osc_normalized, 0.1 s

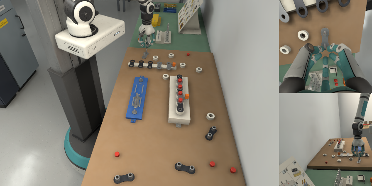R 196 402 924, 0 0 -100, -75 67 0, 23, tips 0 -20 147, 19 -6 146, 11 16 146, -12 16 146, -19 -6 146. Base. Camera 805 -648 1620, -39 61 -69, 85 53 0

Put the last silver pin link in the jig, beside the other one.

[-0.001, -0.002, -0.030, 0.000, 0.000, 0.000, 0.71, 0.000, 0.000, 0.000, 0.000, 0.000, 0.000, 0.000, 0.000, 0.000, 0.000, 0.000, 0.000, 0.000, 0.000, 0.000, 0.000, 0.000, 0.000]
